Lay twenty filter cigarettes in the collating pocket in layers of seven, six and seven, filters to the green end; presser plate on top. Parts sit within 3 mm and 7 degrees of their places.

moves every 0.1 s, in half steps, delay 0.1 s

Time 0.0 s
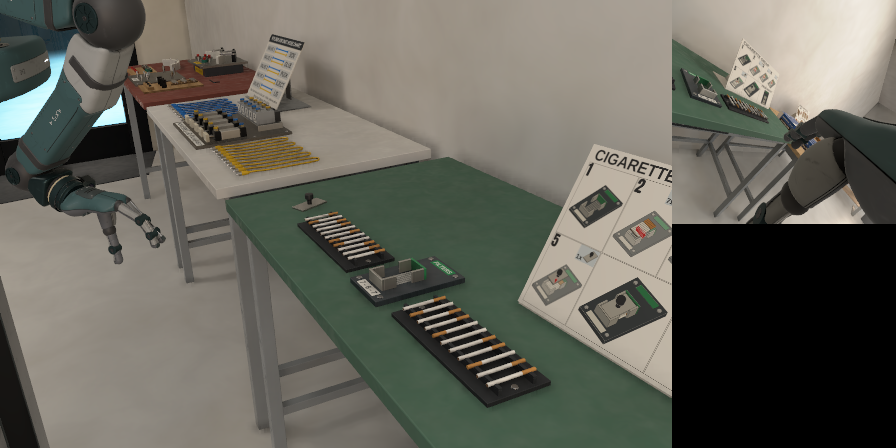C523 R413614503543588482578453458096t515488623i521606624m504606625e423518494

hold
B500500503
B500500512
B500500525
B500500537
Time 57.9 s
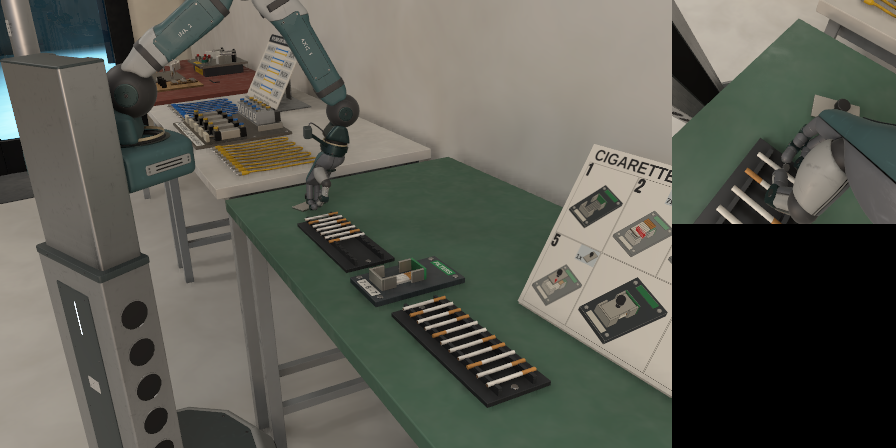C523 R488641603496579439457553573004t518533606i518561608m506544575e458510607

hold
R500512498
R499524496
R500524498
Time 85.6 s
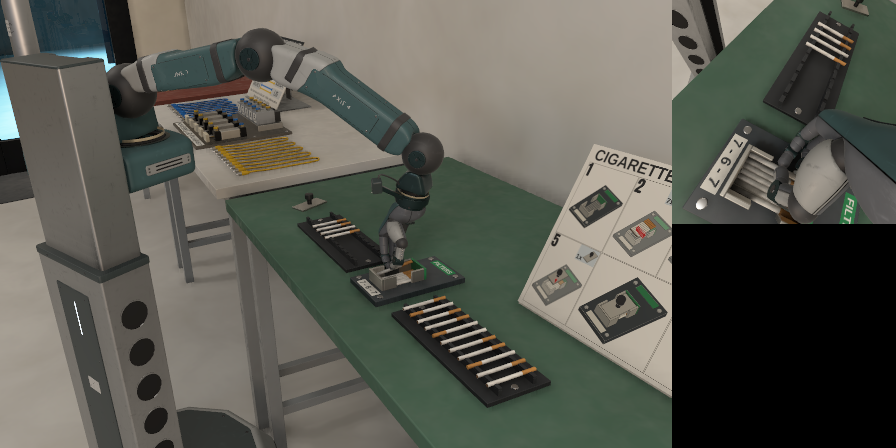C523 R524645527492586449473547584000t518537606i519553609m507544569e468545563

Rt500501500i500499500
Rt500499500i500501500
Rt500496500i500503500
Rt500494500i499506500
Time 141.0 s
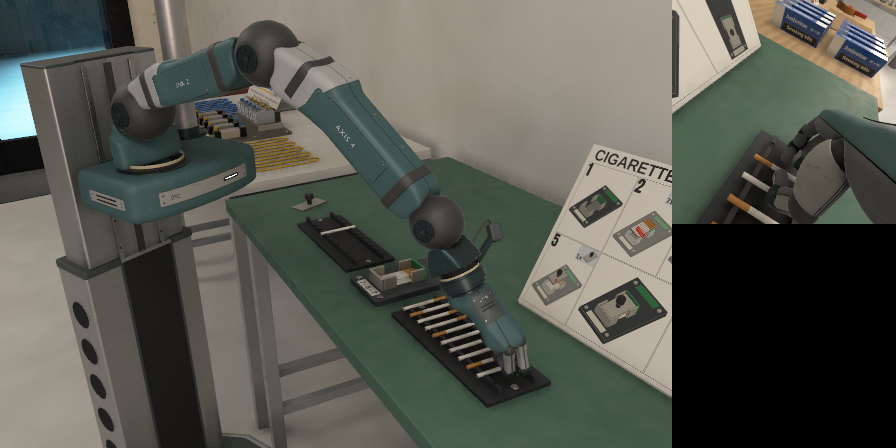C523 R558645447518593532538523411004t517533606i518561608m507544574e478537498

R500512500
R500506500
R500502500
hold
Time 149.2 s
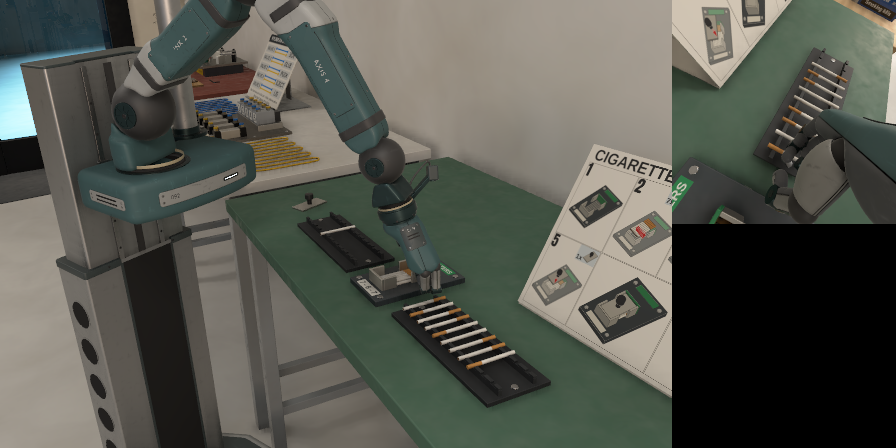C523 R538638501510587549530544415004t517533606i518561608m506544574e473509520

R539500389488498492500
R539500389488498492500
R539502389488498492500
R538502394488498492500
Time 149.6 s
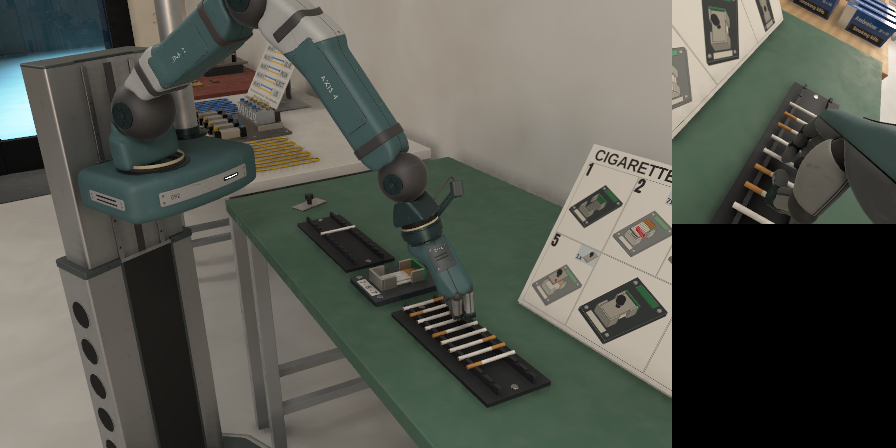C523 R547637477514590542534535413004t517533606i518561608m506544574e475517510

R533504409489496494500
R526504426489496496500
R517506448493498495500
R509508470495500497500
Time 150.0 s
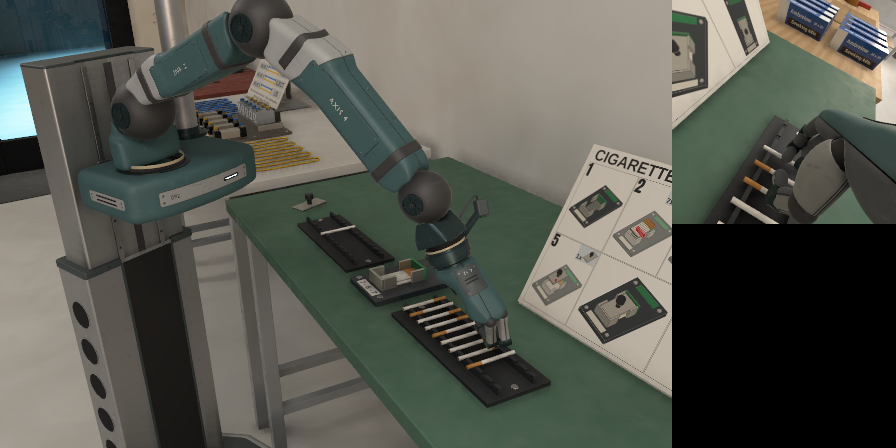C523 R554638457516592535537527411004t517533606i518561608m506544574e476527502

R503510485
R501510494
R500508498
R500504500
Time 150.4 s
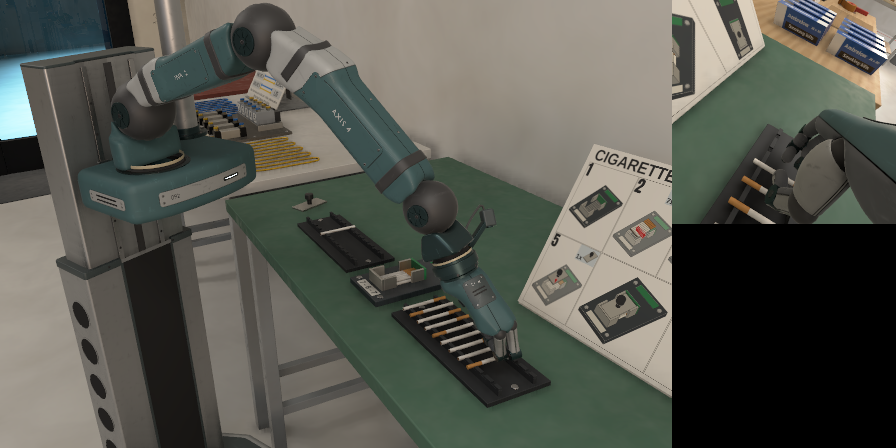C523 R556640453517593534538525411004t517533606i518561608m506544574e477530501

R498502500
hold
R500500500
hold
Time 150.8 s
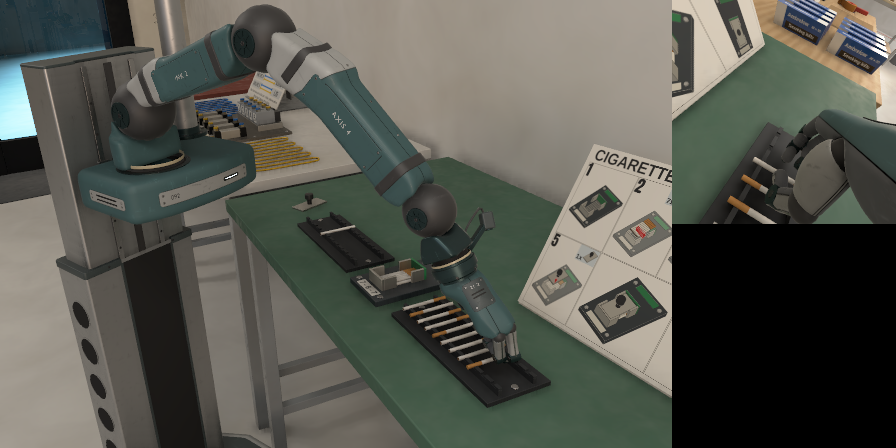C523 R556641453518593533538525411004t517533606i518561608m506544574e477531500

R500502500
R500510500
R500520500
R500522500
R500518500
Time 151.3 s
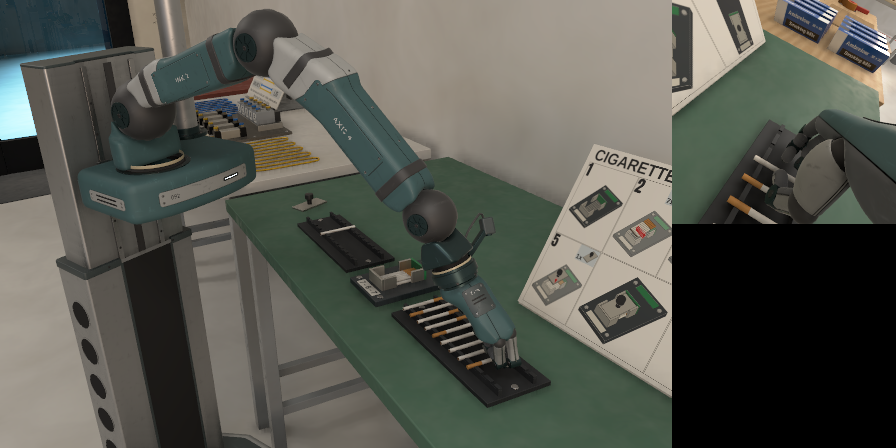C523 R556644453517593534538525411004t517533606i518561608m506544574e478532500

R500512500
R500508500
hold
hold
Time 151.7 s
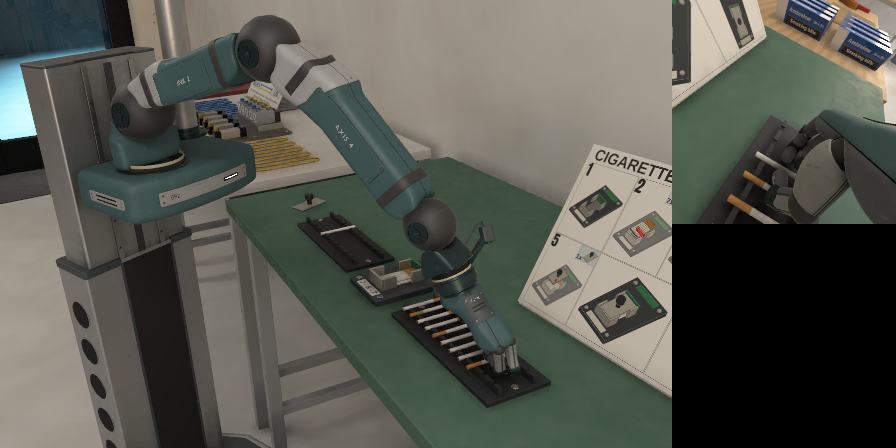C523 R556646453518593534538525411004t517533606i518561608m506544574e478535500

Rt500504500i500495500
hold
Ri500495500
Rt500502500i500495500
Ri500495500
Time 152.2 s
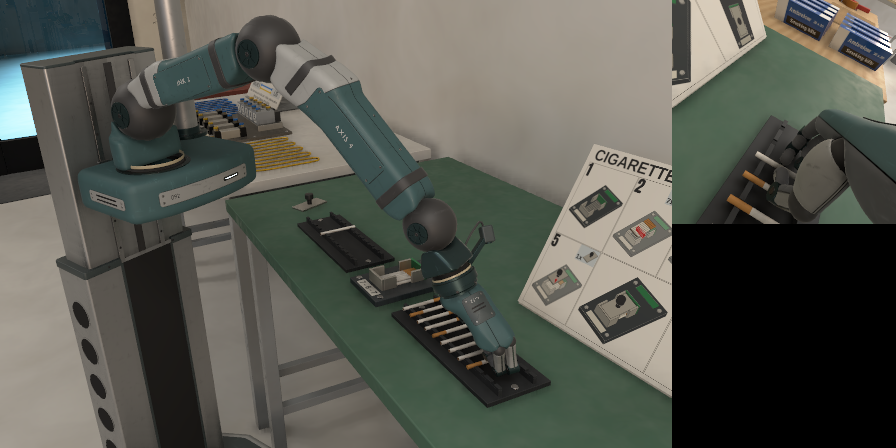C523 R556646453518593533538525411000t517536606i518557608m506544574e478535500

Rt500502500i501495499
Rt500502500i500499499
Rt500499500i500498499
Rt500501498i500497498m500500498
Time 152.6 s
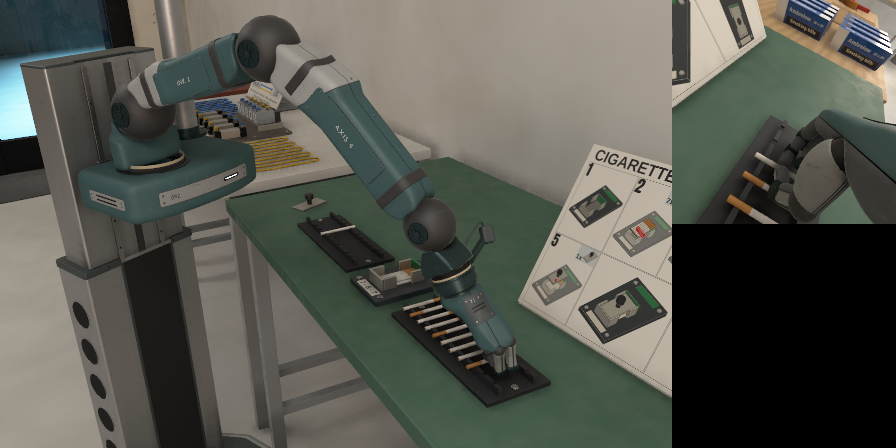C523 R556646453518593533538525411000t517538607i519554609m506543574e478535500

Rm500500497
R500498500m500500497
R500494500t501502500m500500497
R500488500m500500497
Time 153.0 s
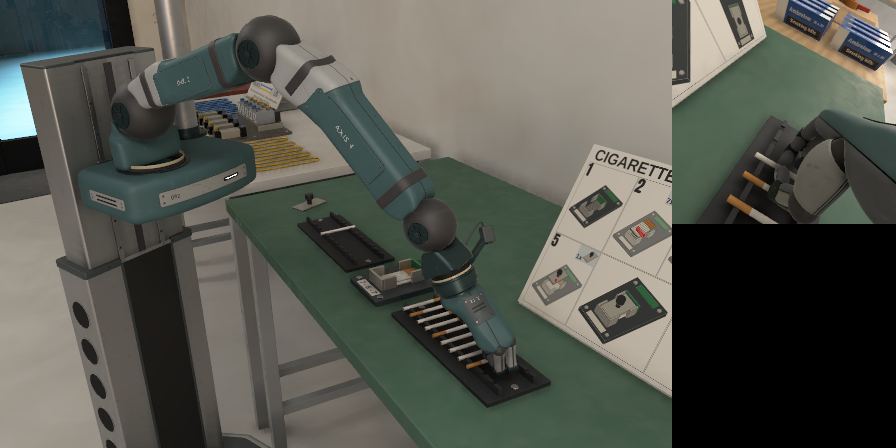C523 R556646453518593534538525411000t517537606i519553608m506544571e478535500

R500480500
R500476500t500502499
R500476500
R500480500
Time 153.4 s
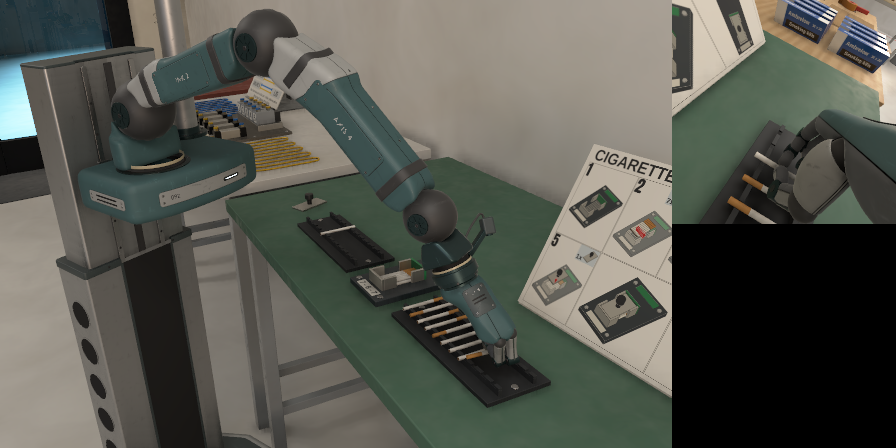C523 R556643453518593533538525411000t518537606i519553608m506544569e477532500

R500486500
hold
R500498500
hold
